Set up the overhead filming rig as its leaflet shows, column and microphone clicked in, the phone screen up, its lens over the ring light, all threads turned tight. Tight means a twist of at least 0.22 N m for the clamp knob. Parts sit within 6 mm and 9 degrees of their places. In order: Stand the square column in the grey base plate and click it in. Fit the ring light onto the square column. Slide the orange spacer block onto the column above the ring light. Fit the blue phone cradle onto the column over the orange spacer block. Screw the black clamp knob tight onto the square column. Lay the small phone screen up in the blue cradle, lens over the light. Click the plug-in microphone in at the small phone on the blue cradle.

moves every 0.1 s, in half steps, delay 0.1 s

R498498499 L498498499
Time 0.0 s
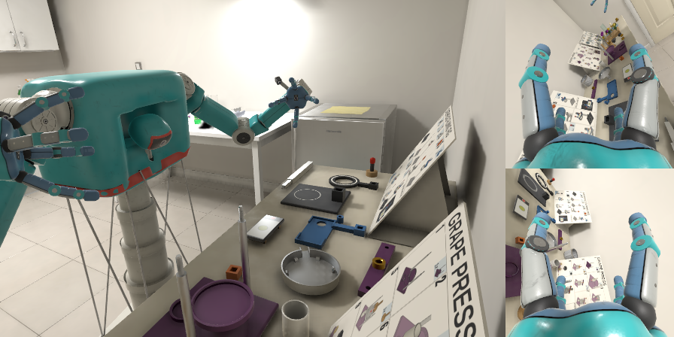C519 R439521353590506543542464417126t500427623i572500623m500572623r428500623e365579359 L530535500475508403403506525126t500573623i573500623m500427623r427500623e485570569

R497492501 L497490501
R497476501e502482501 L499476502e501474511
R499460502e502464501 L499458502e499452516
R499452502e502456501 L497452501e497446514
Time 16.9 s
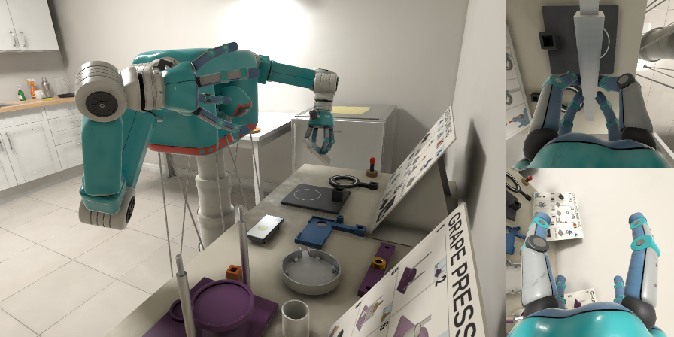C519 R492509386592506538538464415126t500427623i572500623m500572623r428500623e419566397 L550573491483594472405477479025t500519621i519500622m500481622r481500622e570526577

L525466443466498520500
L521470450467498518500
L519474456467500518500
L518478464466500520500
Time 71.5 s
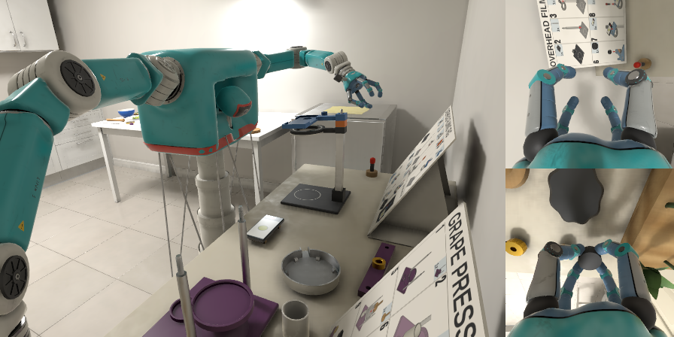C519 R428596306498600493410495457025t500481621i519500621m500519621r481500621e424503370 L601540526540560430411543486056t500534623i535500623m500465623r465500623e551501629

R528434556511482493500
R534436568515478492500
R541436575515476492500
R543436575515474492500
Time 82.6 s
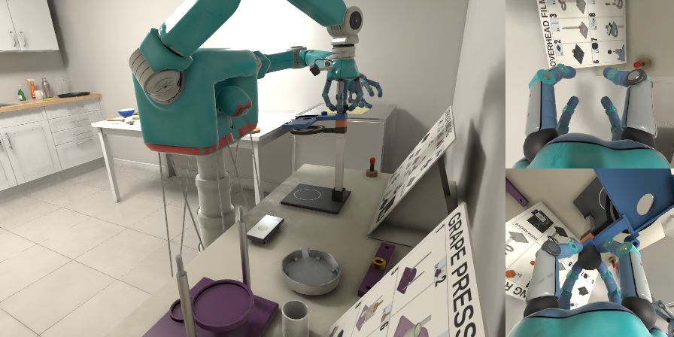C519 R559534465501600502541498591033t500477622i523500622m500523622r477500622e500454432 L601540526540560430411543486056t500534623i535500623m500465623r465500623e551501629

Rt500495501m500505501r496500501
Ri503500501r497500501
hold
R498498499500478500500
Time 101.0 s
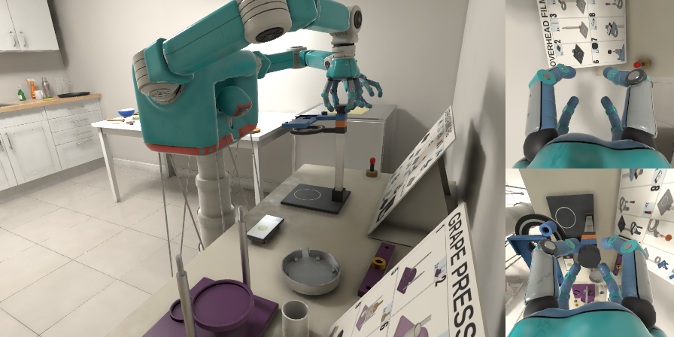C519 R559534465501600502531501405045t500471623i530500623m500529623r470500623e506477414 L601540526540560430411543486056t500534623i535500623m500465623r465500623e551501629

R500498500498390499500
R498498499498390499500
R497498501500388500500t500505500i496500500m500496500r504500500
R497498501500390500500t500512500i488500500m500488500r512500500
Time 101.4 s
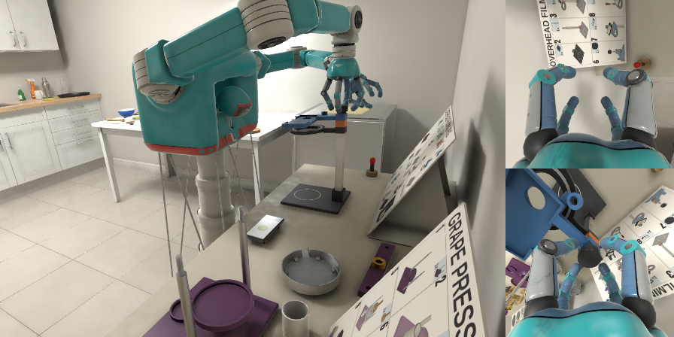C519 R559534465501600502591500459045t500471623i530500623m500529623r470500623e507481414 L601540526540560430411543486056t500534623i535500623m500465623r465500623e551501629

R498498499498396499500t500511500m500489500
R499496502499436497500t500504499i494500499m500495499r505500499
R497498501500476500500t500506496i491500495m500492496r508500496
R498498499t500509495i488500494m500489494r511500494
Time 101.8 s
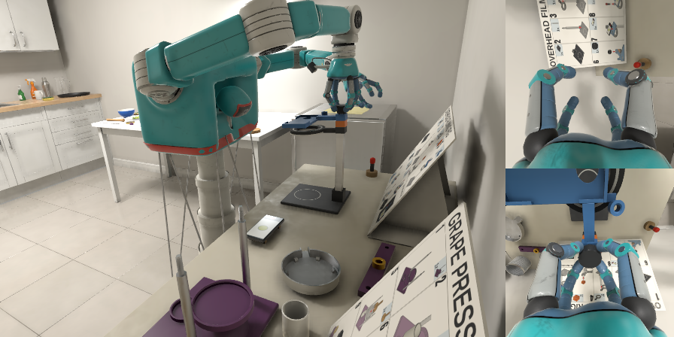C519 R559533465501600502597498526030t500478624i522500624m500522624r478500624e507484413 L601540526540560430411543486056t500534623i535500623m500465623r465500623e551501629

Rt500507497i491500496m500491496r508500496
Rm500492497
R499494502500508500500
R500494500500546500500e497486503
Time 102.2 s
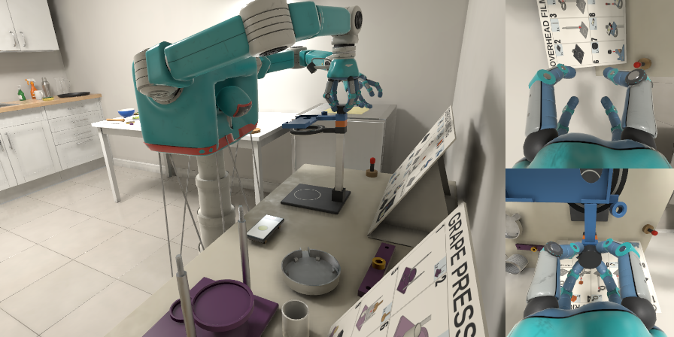C519 R559534465501600502596499528029t500479623i521500623m500521622r479500622e507484413 L601540526540560430411543486056t500534623i535500623m500465623r465500623e551501629

R498496499500586500500
R497496501501606498500
R498496499500610500500
R500496500502610501500
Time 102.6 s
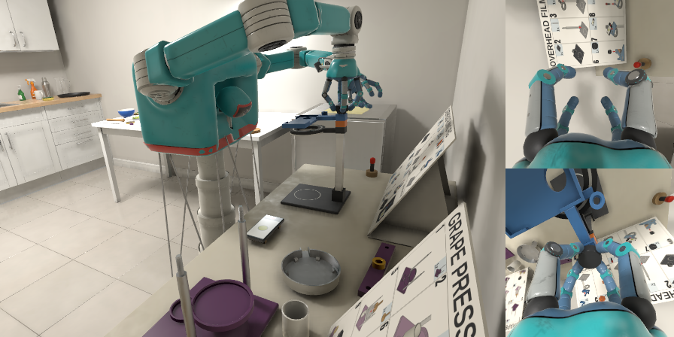C519 R559534465501600502597499475029t500479623i521500623m500521622r479500622e507481413 L601540526540560430411543486056t500534623i535500623m500465623r465500623e551501629

R499496502500610500500
R498496499500612500500e494478504
R500496500502612501500
R498496499502610501500
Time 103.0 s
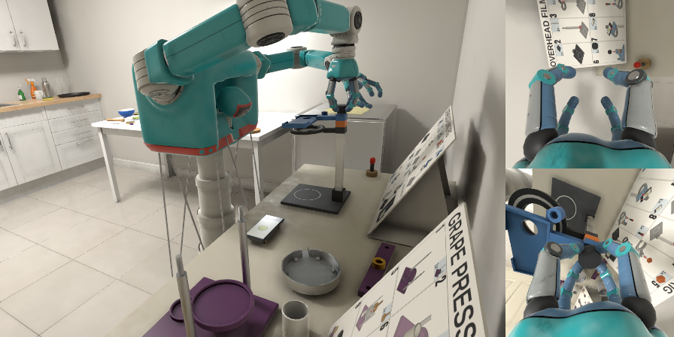C519 R559534465501600502547501412029t500479623i521500623m500521622r479500622e506478414 L601540526540560430411543486056t500534623i535500623m500465623r465500623e551501629

R498496499500610500500
R500496500500610500500
R499496502500610500500e493476508
R498496499500610500500i492499497r507499498
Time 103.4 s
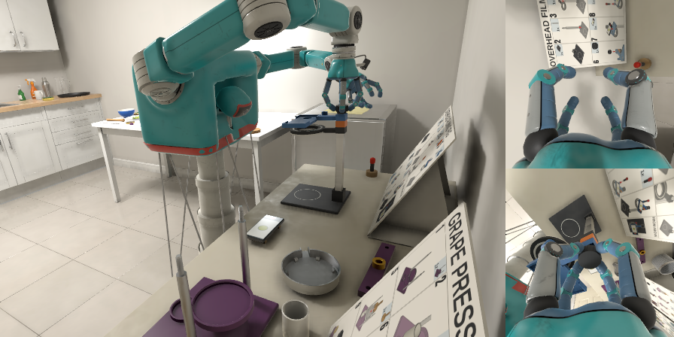C519 R559534465501600502467502406029t500479623i521500623m500521622r479500622e505475415 L601540526540560430411543486056t500534623i535500623m500465623r465500623e551501629

R498496499500610500500i493499497r507499498
R500496500502610501500i493499497r507499498
R500496500503610499500i493499497r507499497
R497496501500612500500e493474515
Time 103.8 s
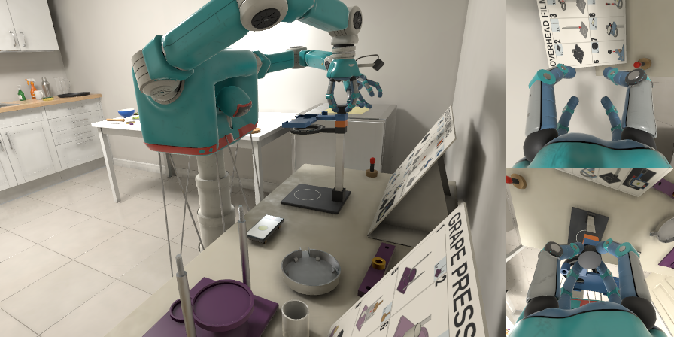C519 R559534465501600502408502460029t500479623i521500622m500521622r479500622e504470417 L601540526540560430411543486056t500534623i535500623m500465623r465500623e551501629

R497496501500612500500t500507497i491499496m500490496r509499496
R499496502502610501500t500506497i492499497m500492496r507499497
R498496499502610501500i492499497m500492497r507499498
R498496499500610500500i492499497r507499498
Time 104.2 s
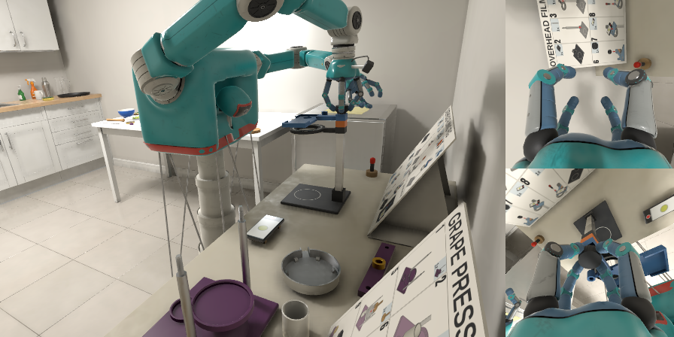C519 R559534465501600502409501541028t500479623i521500622m500521622r479500622e503465420 L601540526540560430411543486056t500534623i535500623m500465623r465500623e551501629

R499496502500610500500i493499497r507499497e492472525
R499496502502610501500i493499497r507499497
R497496501502612501500i492499497r507499497
R497496501502610501500i492499497r506499497
